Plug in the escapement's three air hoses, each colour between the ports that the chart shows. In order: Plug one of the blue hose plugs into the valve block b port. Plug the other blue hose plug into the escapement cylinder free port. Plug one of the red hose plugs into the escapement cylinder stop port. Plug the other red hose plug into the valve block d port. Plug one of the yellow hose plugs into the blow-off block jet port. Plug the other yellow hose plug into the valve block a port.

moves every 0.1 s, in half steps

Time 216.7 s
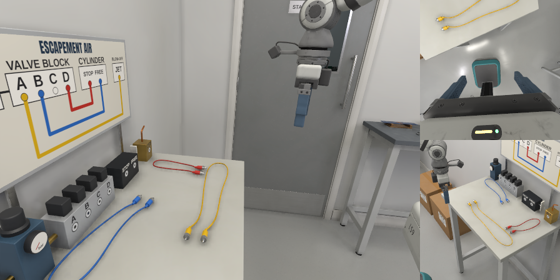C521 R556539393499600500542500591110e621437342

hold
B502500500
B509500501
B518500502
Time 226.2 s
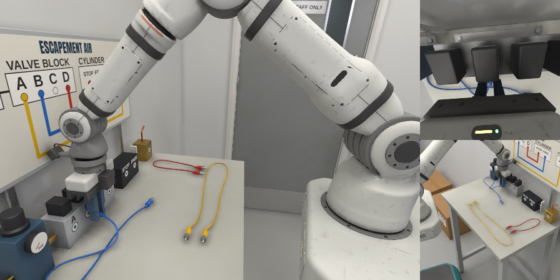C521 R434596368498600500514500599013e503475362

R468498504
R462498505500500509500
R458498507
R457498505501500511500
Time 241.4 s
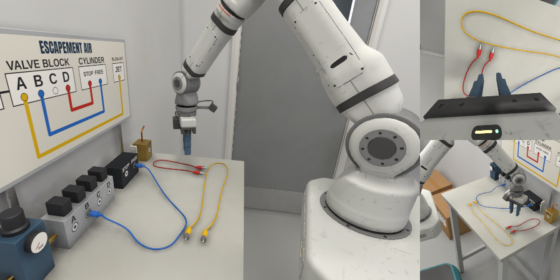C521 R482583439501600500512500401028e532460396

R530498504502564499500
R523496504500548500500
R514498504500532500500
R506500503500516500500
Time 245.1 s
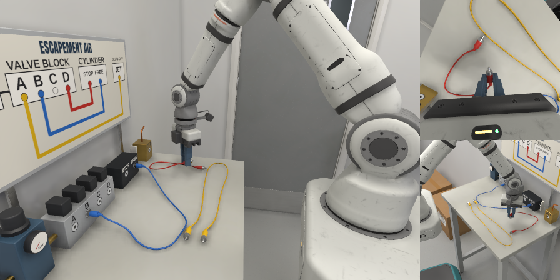C521 R481592432501600501563500423013e528462395

R466498480500426500500
R466500480500426500500
R469500481500426500500
R469498481498426501500
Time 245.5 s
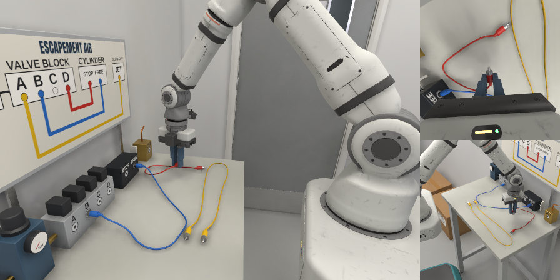C521 R474592429500600502591500458013e525464393

R468498479498426501500
R469500481498426501500
R466500480500426500500
R466502480500426500500
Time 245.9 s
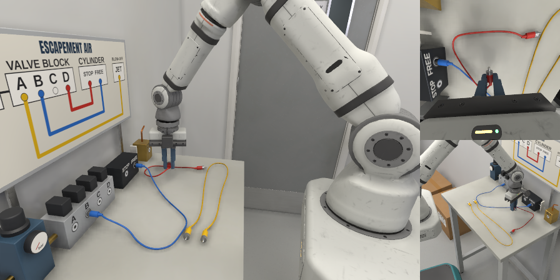C521 R467591424500600501599500515013e522465391

R466500480500426500500
R465500483500426500500
R465502483500426500500
R463504482498426501500
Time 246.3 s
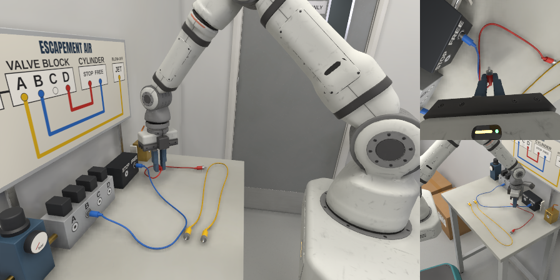C521 R460592421499600501578500562013e518467389

R461506483498426501500
R457506485500426500500
R456510486500430500500
R456514490500438500500
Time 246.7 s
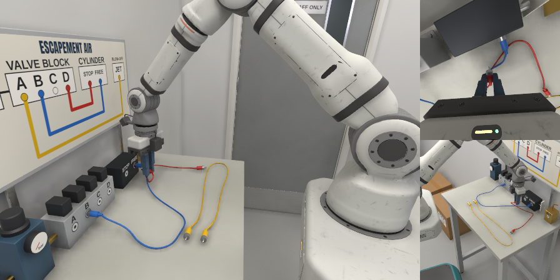C521 R452593417499600501538500592013e513471387

R460514497500454500500
R466514501500470500500
R479510503500484500500
hold
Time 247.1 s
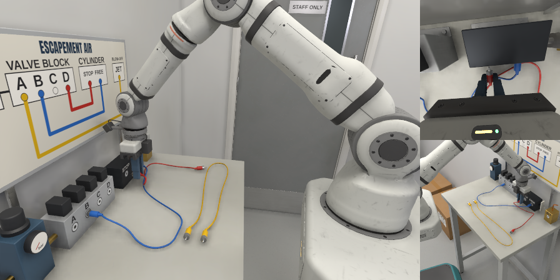C521 R445596417499600500515500599013e509476388

hold
R502498499
hold
hold
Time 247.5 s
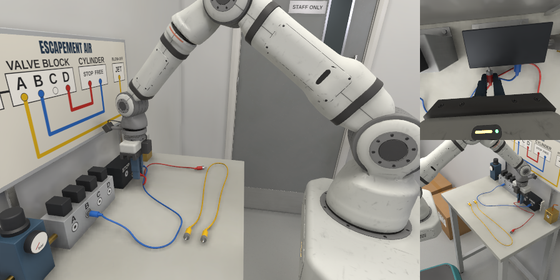C521 R445596417499600500514500599013e509476388

R496498500
R489496501499500503500
R485496502
R488498502
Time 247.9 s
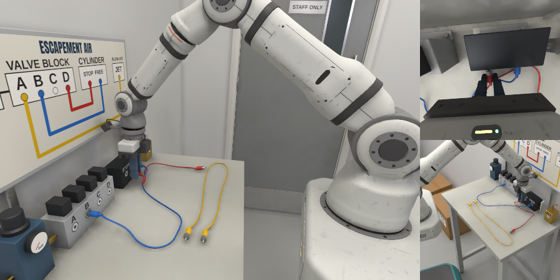C521 R443595417498600500514500599013e508477388

R488500502501500502500
R483500503
R479498503500500504500
R475498505
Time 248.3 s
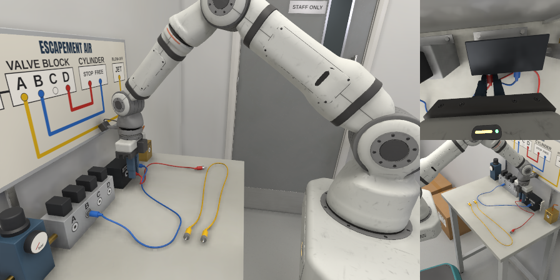C521 R441596417498600500514500599013e507479388

R471498505501500506500
R464498506502500508500
R464498506
R464498506
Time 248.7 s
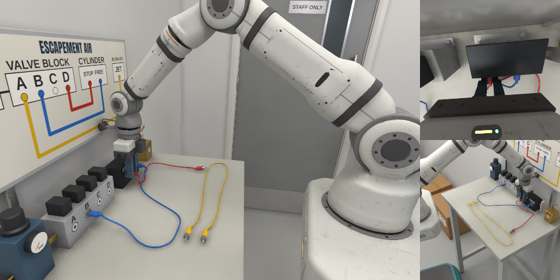C521 R440596418498600500514501599013e506480388

hold
R466498505
R477496504502500508500
R488496502503500505500
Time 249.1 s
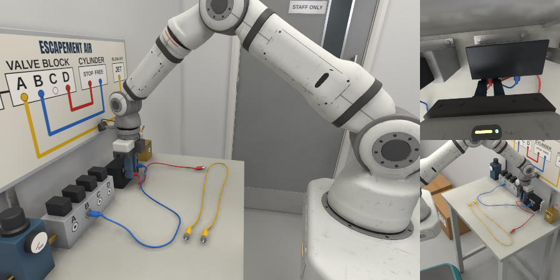C521 R439596418499600499514501599013e506480388

R496496500502500503500
R504496500501500502500
hold
hold
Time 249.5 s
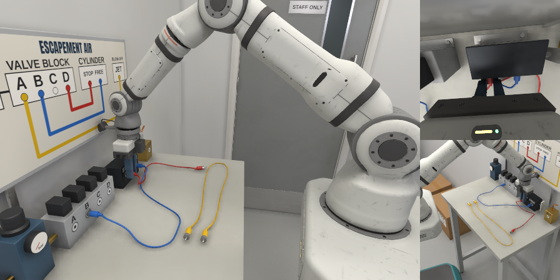C521 R439596418499600500514500599013e506479388

R504496500
hold
hold
R502498499
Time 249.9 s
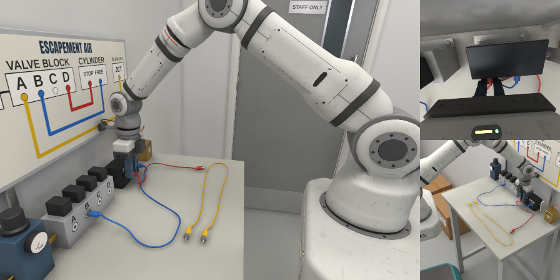C521 R439596418498600500514500599013e507479388

hold
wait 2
R500500500
hold
hold
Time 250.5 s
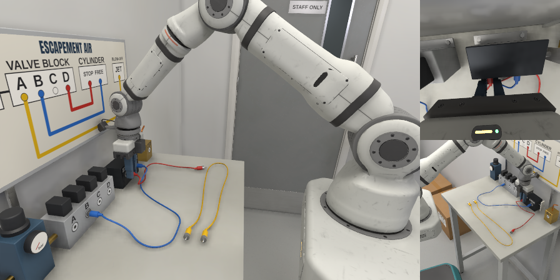C521 R439596418498600500514500599013e506479388

hold
R502498499500500500516
hold
R503496501
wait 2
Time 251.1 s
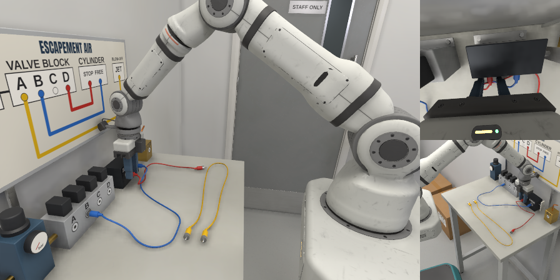C521 R440596418498600500514500599027e507479388

hold
hold
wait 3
R506478499
R513458499500504500500
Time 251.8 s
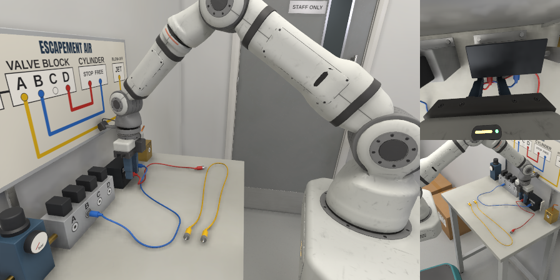C521 R440595418498600500514500599029e507478388

R529448507500524500500
R543458515500548500500
R548476524500564500500
R546490525502570499500
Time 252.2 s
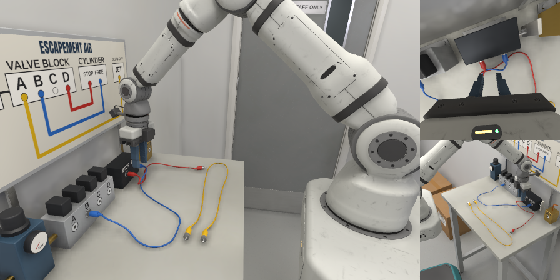C521 R447586420498600500541500591029e514471388

R544500526502572499500
R544500526500572500500
R545502528500572500500
R545504528500574500500
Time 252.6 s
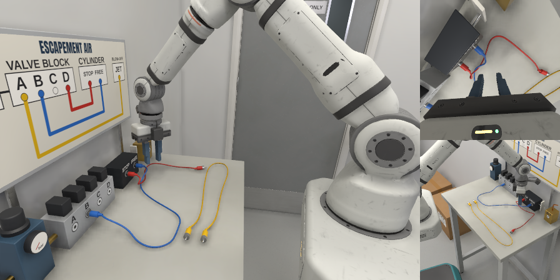C521 R456586426499600501580500560029e518468390

R544504526500574500500
R544504526500572500500
R544504526502572499500
R542504527502572499500
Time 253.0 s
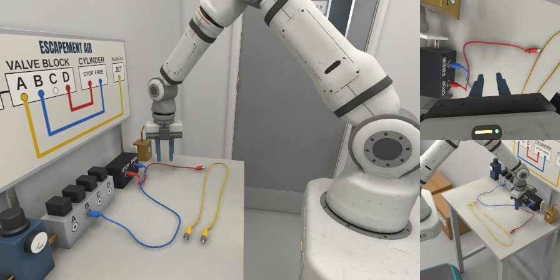C521 R465587431499600502599501513029e522466393

R542504527500572500500
R544504526500572500500
R546504525500572500500
R544504526502572499500
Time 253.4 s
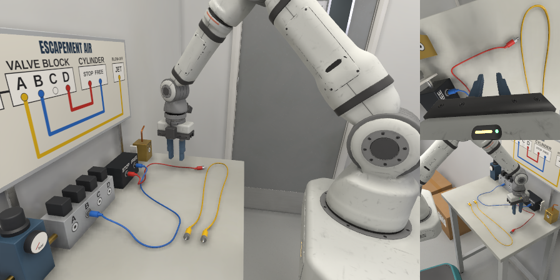C521 R474588436500600502593501464029e526464396

R542504527500572500500
R542504527500574500500
R544502526500574500500
R543502524502572499500
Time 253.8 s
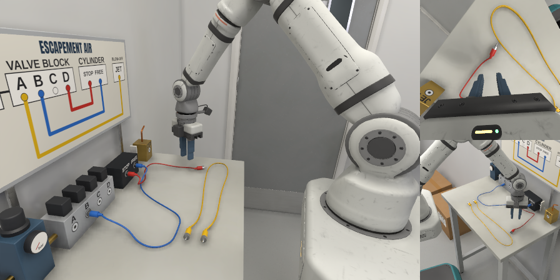C521 R481589441500600501568501427029e530463399

R540504523502566499500
R535504522500560500500
R528504517500544500500
R517502511500530500500
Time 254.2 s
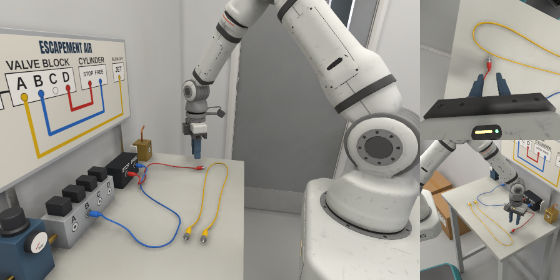C521 R490590446501600501527500404029e533463402

R509500504
hold
R500498500500500500500
hold
R500500500
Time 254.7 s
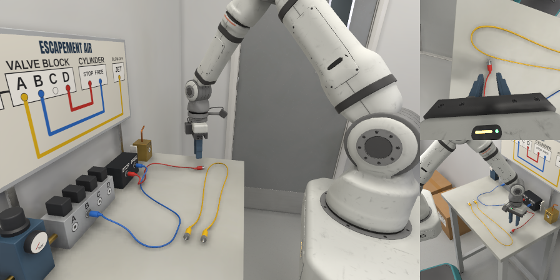C521 R491590447501600501521500402029e534463402

hold
hold
R500508500
R503520501
R504536500
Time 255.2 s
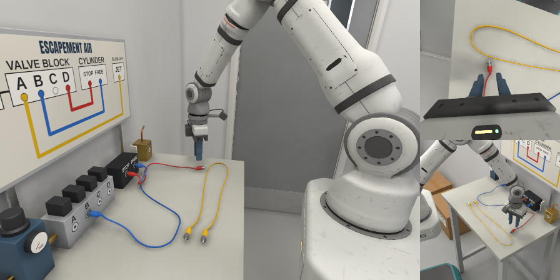C521 R491592447501600501521501402029e533463403

R505548502
R503552501
R503546501
R502532499
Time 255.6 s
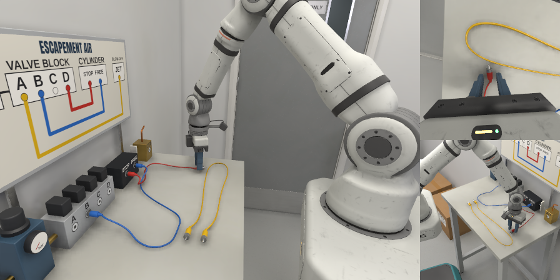C521 R492602447501600501521500402029e530469407

R502520499
R500510500
hold
R500500500500502500472
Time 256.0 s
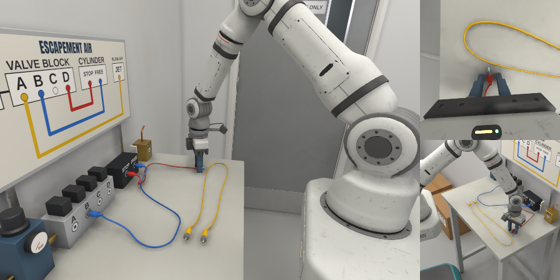C521 R492604447501600501521501402029e529470408

hold
hold
hold
hold
hold
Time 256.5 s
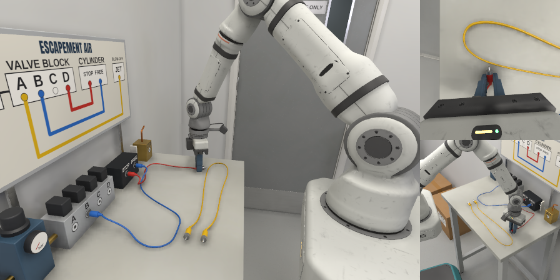C521 R492604447501600501520500402013e529470408

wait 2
R500478500500494500500
R498456497500488500500
R487442484500468500500
R475446468500448500500
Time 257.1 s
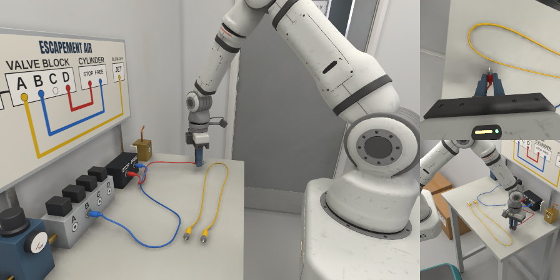C521 R491597446501600501530501405013e531466405

R466462455499434498500
R462478448499430498500
R461490446498428501500
R460496444498428501500
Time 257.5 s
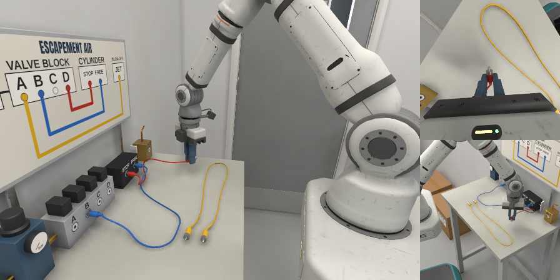C521 R484592437501600502566500425013e529462397

R460498444498428501500
R458500445498428501500
R458500445498430501500
R458500445500430500500
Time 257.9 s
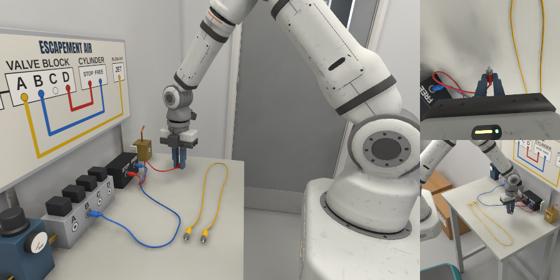C521 R475592425500600501596500472013e525462391

R460500444500428500500
R460500444498428501500
R460500444497430499500
R458500445497430499500
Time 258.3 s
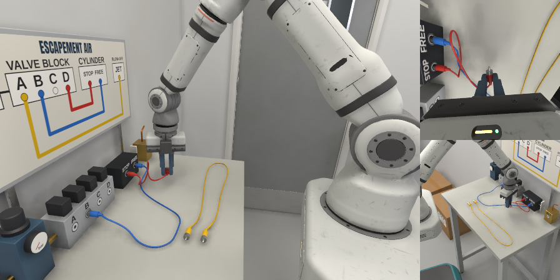C521 R467592414500600501598500521013e521463385

R458500445500428500500
R459498447498428501500
R461500446498428501500
R459502447498428501500
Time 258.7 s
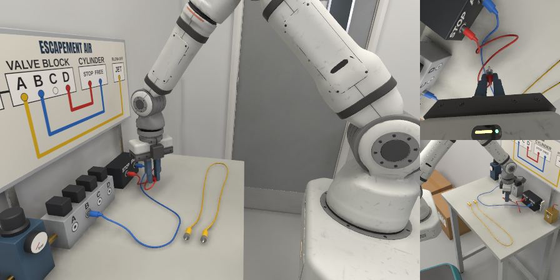C521 R459592403500600501576500565013e517464380

R453504448500428500500
R451506452500430500500
R446512461500436500500
R448516472498442501500
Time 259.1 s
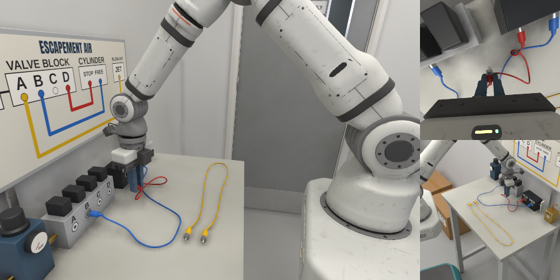C521 R450593394500600501541500591013e511468375

R454518487498456501500
R464516497500472500500
R480510502500488500500
hold
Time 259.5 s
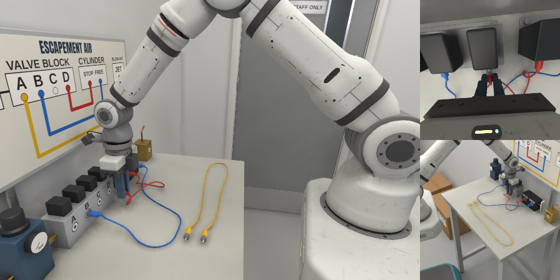C521 R441596391500600500514500599013e506473374

R498498501
R500498500500500500500
hold
hold
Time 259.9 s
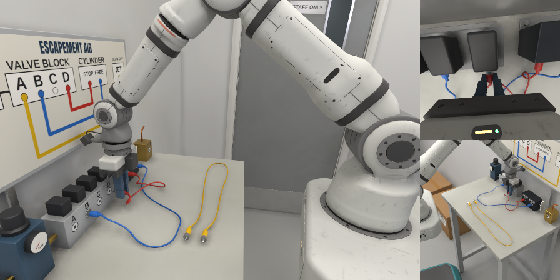C521 R441596391500600500514500599013e506474374

R494498501
R488496502
R485496502
R487498501
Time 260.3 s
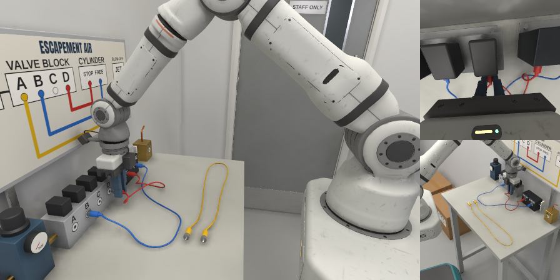C521 R439596392500600500514500599013e505474374

R487498501
R483498503500500504500
R477498504
R471498505501500506500
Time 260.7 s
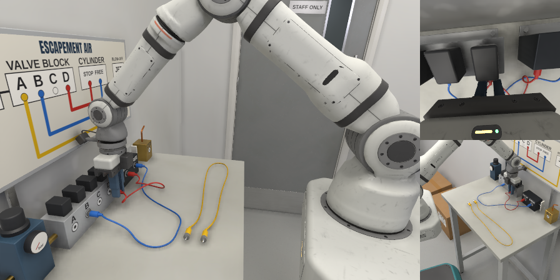C521 R438596392500600500514500599013e504476374

R464498506
R460498506500500509500
R456500506501500511500
R456500506
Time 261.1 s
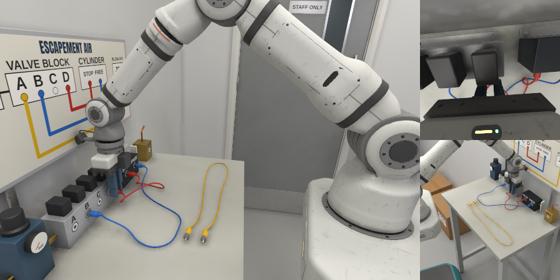C521 R436596392500600499514501599013e503478375

R464498506
R466498505
R475498505502500508500
R486498503501500506500
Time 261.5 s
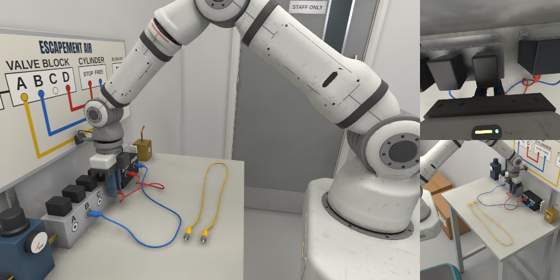C521 R436596392501600500514500599013e503478375

R494498501500500504500
R501498502
R503498501501500502500
hold
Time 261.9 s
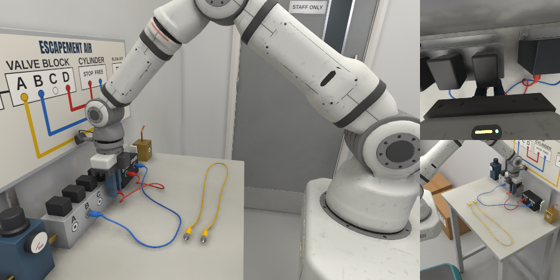C521 R436596392500600500514500599013e504477375

hold
R503498501500500500516
hold
R501498502
hold
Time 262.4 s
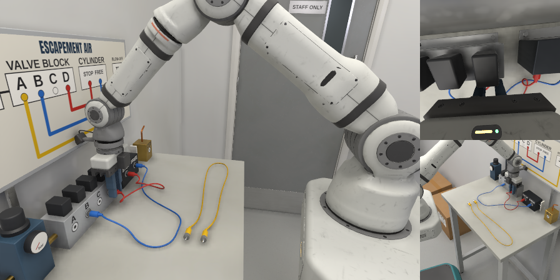C521 R436596392500600500514500599022e504477375

R500498500
hold
hold
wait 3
R506478499
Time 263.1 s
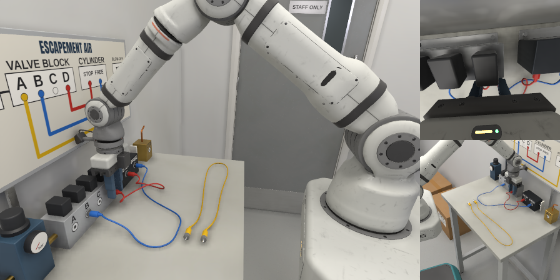C521 R436596392500600500514500599029e504476375

R516456496501496502500
R541448484499474503500
R569458471499450503500
R581478464500434504500
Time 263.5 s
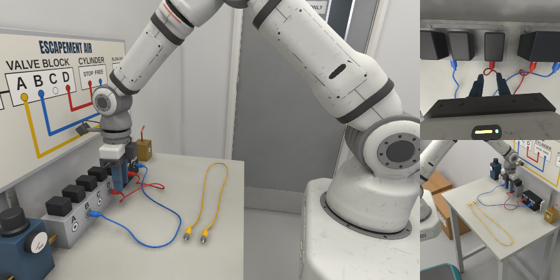C521 R443587389498600499497500600029e512467372

R583494461498428505500
R583506461498426505500
R583508461497424504500
R582506459497424504500
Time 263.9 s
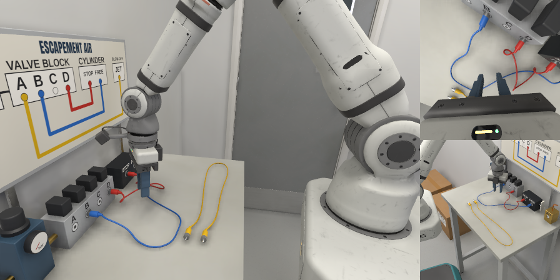C521 R460588381495600498449499586029e521458369

R582506459495424503500
R582508459495424503500
R582508459495426503500
R579506461495430503500
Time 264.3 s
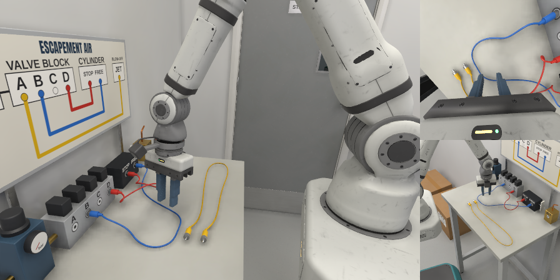C521 R477589373495600492413499549029e528453366

R572506465494436501500
R554504474496452500500
R534504483497468499500
R516502491498484501500
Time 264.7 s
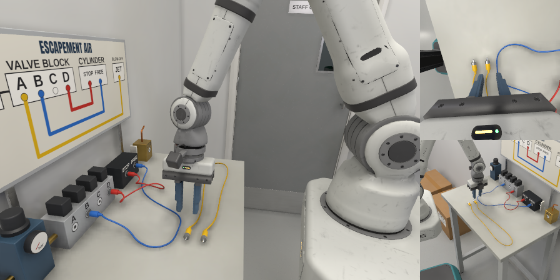C521 R488590368498599489401500516029e532450365

R505500497
hold
hold
hold
R500514496500502500500
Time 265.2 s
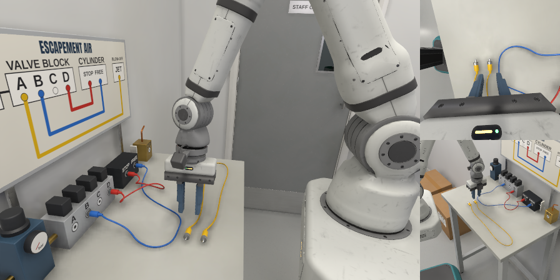C521 R489590367498599488401499513029e533450365

R498532492500504500500
R499552489502504499500
R499562489502504499500
R500554491
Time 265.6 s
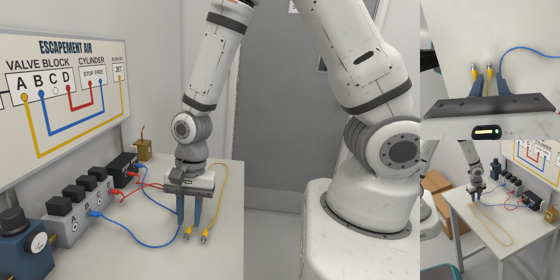C521 R489599365498599489401500516029e524455365

R500536496
R499516498
hold
R502504499500500500471
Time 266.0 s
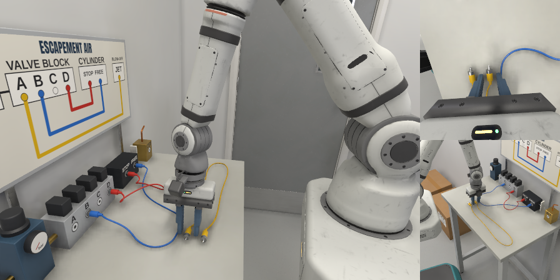C521 R488604365497599489401499516029e520458366

R502504499
hold
hold
hold
